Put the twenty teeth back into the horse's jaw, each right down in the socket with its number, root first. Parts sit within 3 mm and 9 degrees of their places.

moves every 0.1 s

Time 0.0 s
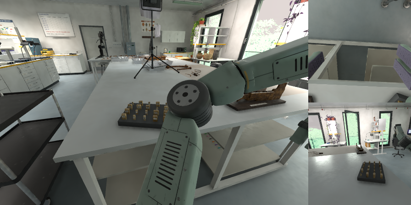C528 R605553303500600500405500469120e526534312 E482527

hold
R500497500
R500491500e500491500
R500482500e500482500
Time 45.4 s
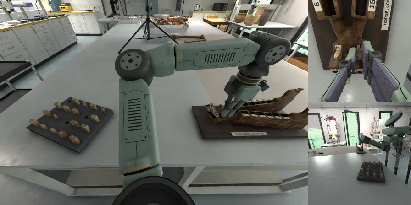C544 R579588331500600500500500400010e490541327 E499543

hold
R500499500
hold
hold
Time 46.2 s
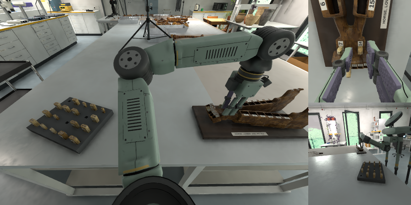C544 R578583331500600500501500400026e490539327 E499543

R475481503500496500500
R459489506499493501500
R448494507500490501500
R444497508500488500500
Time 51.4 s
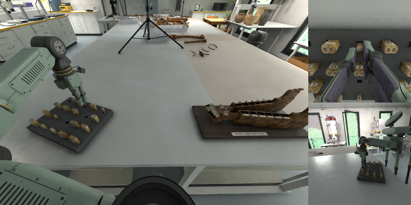C544 R414592354500600500594500465011e419554266 E499543

R500469500
R500474500
R500485500
hold
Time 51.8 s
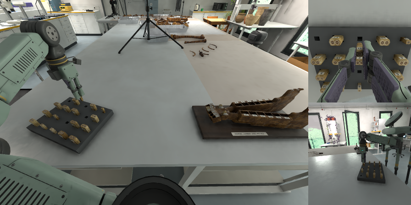C544 R414583354500600500594500465011e421549268 E499543

R500500500
hold
R502499500
R514497498500500499500
R528495496500499498500
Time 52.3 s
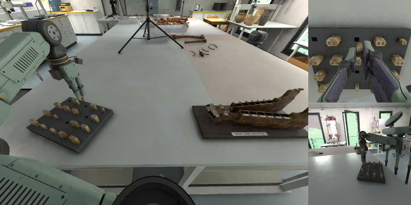C544 R417583354501600500594500465011e421549268 E499543

R542493493500497496500
R551492492499496494500
R556491491499496493500
R558491491499496492500
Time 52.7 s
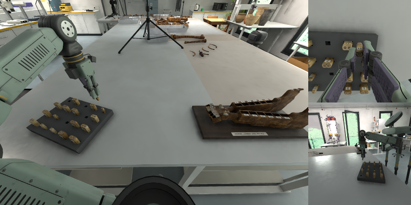C544 R435580351506600500595494469011e421547266 E499543

R558492491500496492500
R558492492500496492500
R559493491499496492500
R559493491499496492500
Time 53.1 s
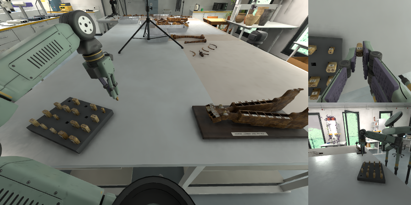C544 R462576347517599500595483475011e422545266 E499543

R558494491499496493500
R559494492499496493500
R560495492499496492500
R560496491499496492500e504502517
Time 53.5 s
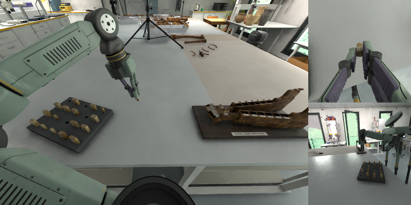C544 R486574343526597500595474481011e424543269 E499543

R559497491499496492500e503509522
R558497491499496492500e505505521
R558498492498496492500e507506526
R559498491498497493500e509508530
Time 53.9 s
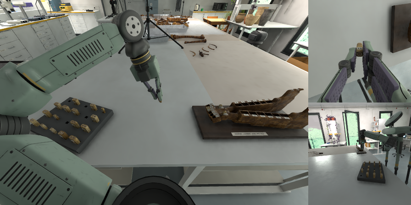C544 R510573339535594500593465487011e426545278 E499543

R559500492499497493500e511505529
R559500491499496493500e514499526
R558499491499496492500e515506531
R559500491498496492500e518506533
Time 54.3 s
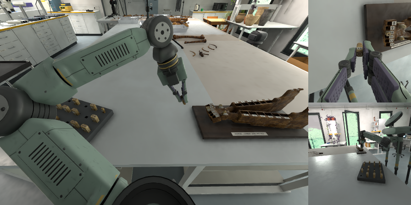C544 R534573335544590500590456492011e432546291 E499543

R555503493498497493500
R551505493499497494500
R541508495e517502523
R529511497500499498500e513511523
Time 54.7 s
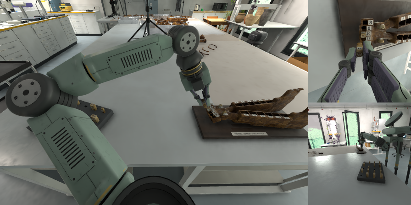C544 R553576333549587501587451496011e440545301 E499543

R515508500e506512515
R505503500500500499500
hold
R500500500
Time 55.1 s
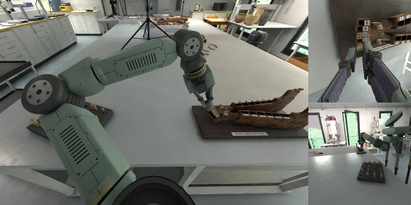C544 R556577333550587500587450496011e442548305 E499543

R501502500
R505507500
R508512500500499500500
R509514500
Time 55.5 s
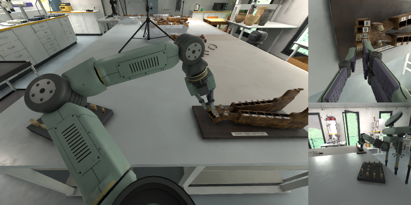C544 R557580333550587500587450497011e443548306 E499543

R507512500
R506510500
R505509500
R506510500
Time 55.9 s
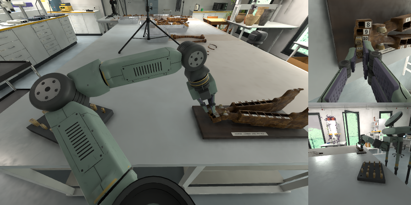C544 R560585333550587501587450497011e444548307 E499543

R507511500
R506511500
R505509500
R503506500
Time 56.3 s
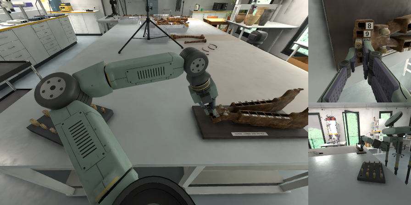C544 R562589333550587501587450497011e445549309 E499543

R502504500
hold
hold
R501502500500500500515
hold
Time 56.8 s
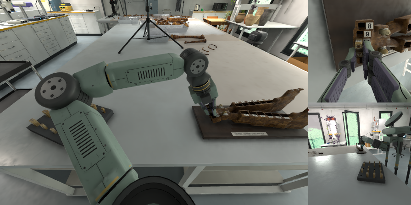C544 R563589333550586501586450497011e446549309 E499543

hold
hold
hold
hold
R497494500
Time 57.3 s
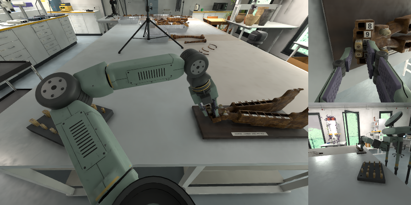C544 R563590333550586501586450497026e446549309 E499543

R490484500
R479479500500501501500
R468481500500501502500
R457487500501502503500
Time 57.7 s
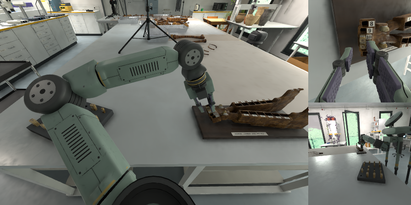C544 R555583333549587501587451496026e441549305 E499543

R447492500501503504500
R443497500501503505500
R442500501501503506500
R440501501501503507500e477515471
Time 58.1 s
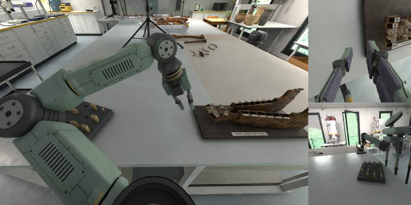C544 R533581333544590501590456492026e430554292 E499543

R440501500501503507500
R440502500501503506500
R441502500501504506500
R440502501501504507500
